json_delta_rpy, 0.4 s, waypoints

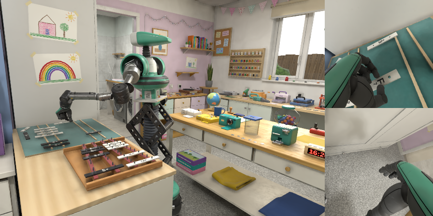R 316 -242 64, -24 -14 -96, 97 1 -24, 96, tips 15 -12 123, 21 106 124, 4 106 125, -13 107 122, -28 104 102. L 381 447 63, -7 -19 -98, -91 40 -1, 8, tips 18 -30 107, 18 -61 109, 7 -45 64, -10 -42 58, -22 -41 52. Base. Camera -570 1511 442, 28 -94 -20, -96 -29 3

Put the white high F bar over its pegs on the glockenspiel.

{"right": {"position": {"x": -0.1, "y": 0.1, "z": 0.2}, "thumb": {"thumb_x": -0.1, "thumb_y": 0.1, "thumb_z": 0.0}}, "left": {"position": {"x": -40.2, "y": 15.0, "z": 15.6}, "rotation": {"roll": -0.3, "pitch": 0.0, "yaw": 17.3}, "grip": 0.00, "thumb": {"thumb_x": 0.2, "thumb_y": -10.0, "thumb_z": -5.1}, "index": {"index_x": 1.6, "index_y": 10.3, "index_z": -5.3}, "middle": {"middle_x": 0.0, "middle_y": -0.4, "middle_z": -0.7}, "ring": {"ring_x": 0.1, "ring_y": -0.7, "ring_z": -1.4}, "little": {"little_x": 0.1, "little_y": -0.8, "little_z": -1.4}}, "base": {"forward": 0.1, "left": 0.0, "turn_left": 0.0}}
